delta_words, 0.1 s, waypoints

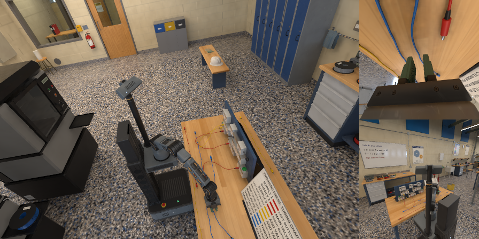R 38 1282 519, 6 96 -28, 99 -1 17, 20. Base. Camera 1327, -10 65 75, 99 15 0

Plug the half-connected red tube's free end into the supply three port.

R right 19 up 22 away 28 tipnear 3 cw 7 B500500500
